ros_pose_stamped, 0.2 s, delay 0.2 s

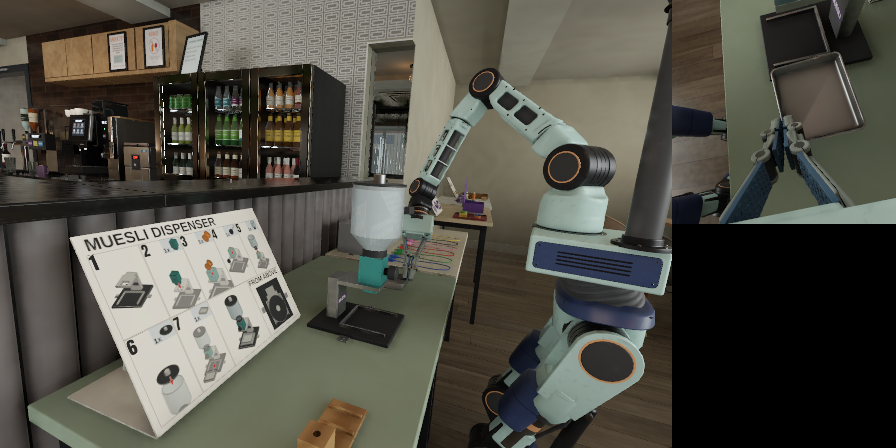R 390 64 86, -11 54 -83, 98 21 1, 2. Base. Camera 82 965 383, 52 -83 -17, -84 -54 5
pose: {position: {x: 0.3902, y: 0.0635, z: 0.0855}, orientation: {x: -0.601, y: -0.745, z: -0.183, w: 0.222}}
gripper: {position: 0.0018}
base: {forward: 0.0000, left: 0.0000, turn_left: 0.000}

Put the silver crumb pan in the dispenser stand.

pose: {position: {x: 0.3123, y: 0.1262, z: 0.0853}, orientation: {x: -0.610, y: -0.732, z: -0.195, w: 0.233}}
gripper: {position: 0.0000}
base: {forward: -0.0001, left: 0.0000, turn_left: 0.000}
